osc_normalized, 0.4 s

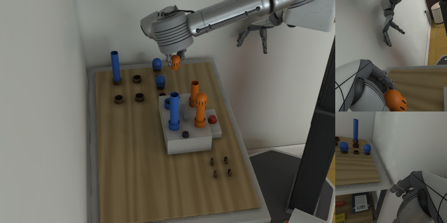R 274 -204 900, 5 33 -94, 99 -11 1, 104, tips 9 -10 133, 25 112 135, 7 113 135, -11 113 131. L 506 143 1000, 1 1 -100, 29 96 1, 34, tips 14 -25 134, 26 -75 135, 7 -75 135, -11 -46 60. Base. Camera -49 1510 2079, 29 -68 -68, -92 -39 -1

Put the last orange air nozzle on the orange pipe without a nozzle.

[0.000, 0.000, 0.000, 0.000, 0.000, 0.000, -1.00, 0.000, 0.000, 0.000, 0.000, 0.000, 0.000, 0.000, 0.000, 0.000, 0.000, 0.000, 0.000, -0.440, 0.331, 0.252, -0.010, 0.002, 0.029, 0.64, -0.007, -0.002, -0.001, 0.000, 0.000, 0.000, 0.000, 0.000, 0.000, 0.000, 0.000, 0.000, 0.000, 0.000, 0.000]
